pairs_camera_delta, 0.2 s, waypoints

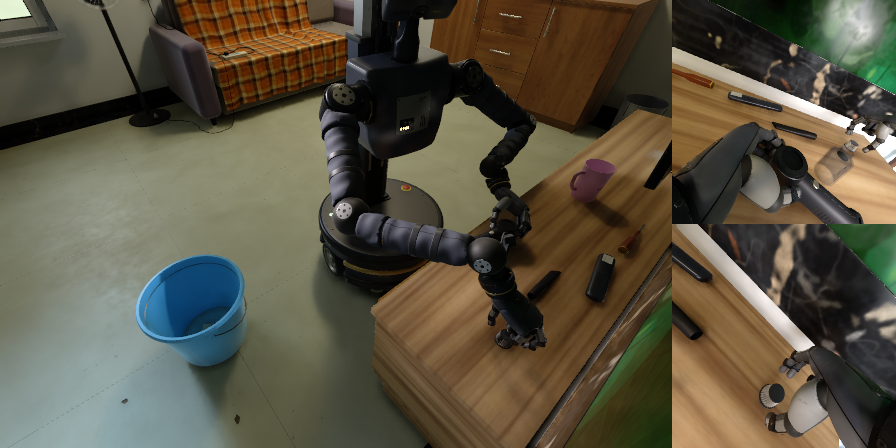R 389 240 725, 3 73 68, 78 42 -47, 60, tips 15 9 124, 24 84 126, 6 84 126, -10 40 66, -22 39 59. L 495 19 943, -45 87 -19, -84 -35 41, 46, tips 15 -14 124, 21 -74 126, 4 -76 125, -12 -74 122, -27 -72 109. Base. Camera 1171, -2 -73 -68

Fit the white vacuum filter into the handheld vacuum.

R: position x=+0 y=+12 z=+11 rotation rx=-0.2 ry=+0.0 rz=+0.0 grip=+1 thumb thumb_x=+0 thumb_y=+0 thumb_z=+0 index index_x=+0 index_y=+0 index_z=+0 middle middle_x=+0 middle_y=+0 middle_z=+0 ring ring_x=+0 ring_y=+0 ring_z=+0 little little_x=+0 little_y=+0 little_z=+0 | L: position x=+0 y=+0 z=+0 rotation rx=-0.1 ry=-0.1 rz=+0.1 grip=-16 thumb thumb_x=+2 thumb_y=-37 thumb_z=-11 index index_x=-1 index_y=+20 index_z=-5 middle middle_x=+0 middle_y=+10 middle_z=-2 ring ring_x=+1 ring_y=+6 ring_z=-1 little little_x=+0 little_y=+0 little_z=+0 | base forward=+0 left=+0 turn_left=+0.0
